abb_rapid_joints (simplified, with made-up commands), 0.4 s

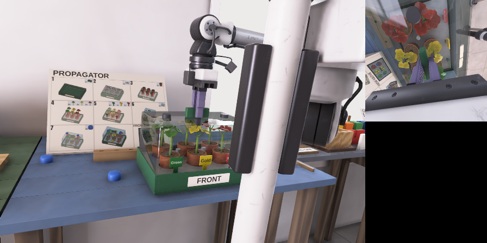R joints 39 110 -62 136 -56 93 0, 469 170 183, 0 0 -100, -98 -22 0, 14. Torso joints 567. Base. Camera -192 327 301, 96 -17 -21, -16 -98 8
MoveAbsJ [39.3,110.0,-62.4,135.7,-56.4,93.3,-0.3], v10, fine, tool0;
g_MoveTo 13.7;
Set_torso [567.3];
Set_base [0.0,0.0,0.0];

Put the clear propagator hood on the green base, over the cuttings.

MoveAbsJ [39.3,109.9,-62.6,135.8,-56.6,93.1,-0.2], v10, fine, tool0;
g_MoveTo 29.7;
